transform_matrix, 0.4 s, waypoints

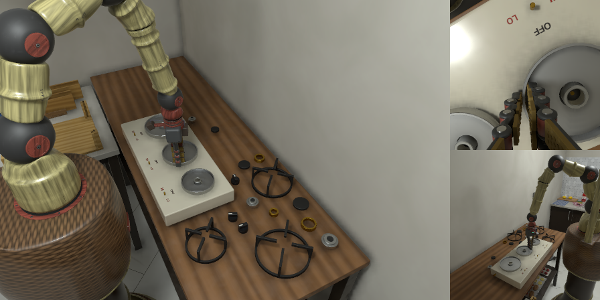R 402 256 96, 0 0 -100, 24 97 0, 7. Base. Camera 310 -748 1008, 20 73 -66, 96 -27 -1
matrix: -0.970 0.242 0.002 0.402 0.242 0.970 -0.003 0.256 -0.003 -0.003 -1.000 0.096; gripper: 0.007
base: 0.000 0.000 0.000

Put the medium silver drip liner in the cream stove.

matrix: -0.970 0.242 0.003 0.400 0.242 0.970 -0.002 0.256 -0.003 -0.002 -1.000 0.096; gripper: 0.021
